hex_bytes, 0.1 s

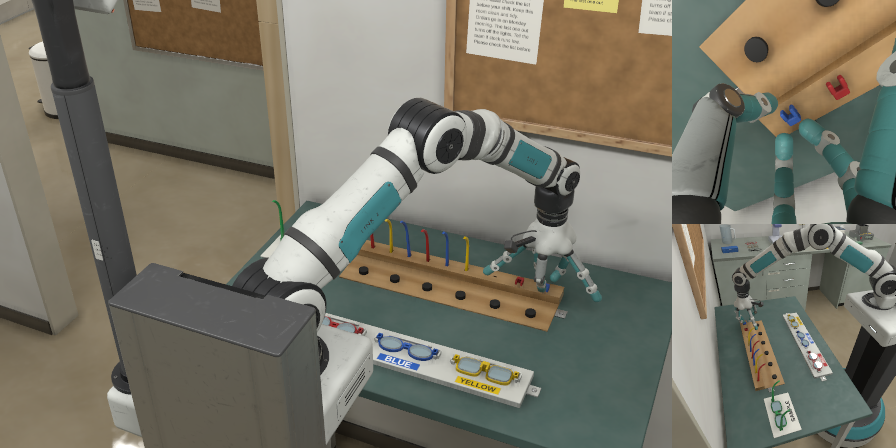R 380 1088 1412, 0 100 0, 45 0 89, 30, tips 0 -23 147, 113 -36 129, 14 18 147, -13 19 147, -112 -36 130. Base. Camera 1146, -3 55 84, 100 5 0

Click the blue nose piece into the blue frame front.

7FE82281E800800800CFC800800800800800800800800800800800800800800800800800800
